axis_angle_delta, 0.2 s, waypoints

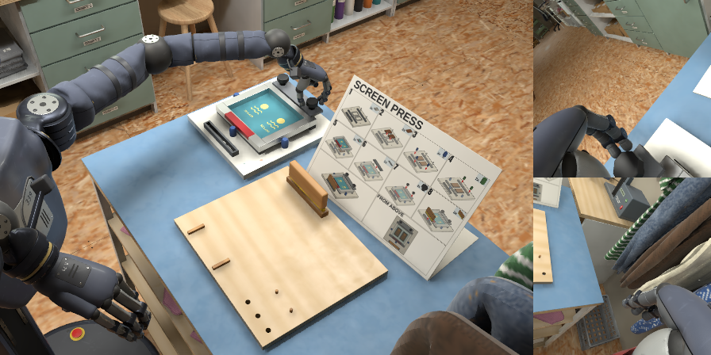R 361 -200 1199, 0 0 -100, 100 0 0, 96, tips 15 -12 123, 21 106 124, 4 106 125, -13 107 122, -28 104 102. L 600 661 947, 0 0 -100, -91 -42 0, 39, tips 16 -20 125, 25 -73 125, 6 -74 126, -10 -41 57, -22 -42 51. Base. Camera 659 -585 1933, -10 68 -72, 99 15 0

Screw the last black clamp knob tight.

right position: 0.1 0.0 0.0; thumb: 0.0 0.0 0.0
left position: 0.2 -0.1 -0.1; rotation: 0.00 0.00 1.00 20.6; gripper: 4.1; thumb: 0.0 0.1 0.0; index: -0.1 -0.2 0.0; middle: 0.0 -0.2 0.0; ring: 0.0 0.1 0.5; little: 0.1 0.1 0.4
base: 0.0 0.0 0.0
